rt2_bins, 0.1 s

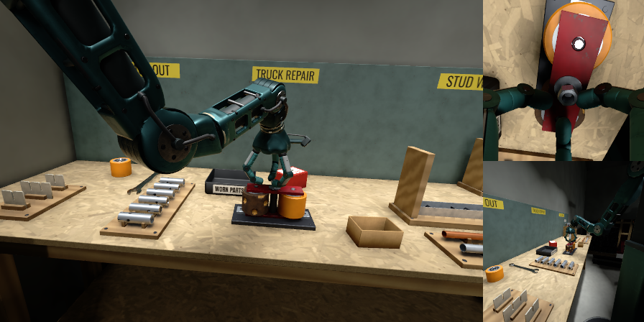R 481 295 101, 0 0 -100, -59 -80 0, 29, tips 0 -22 136, 21 12 136, -20 12 136. Base. Camera 262 -258 335, 24 93 -28, 97 -23 4

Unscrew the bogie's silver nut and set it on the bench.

0 132 129 128 128 128 127 204 128 128 128 128 128 128 128 128 128 128 128 128
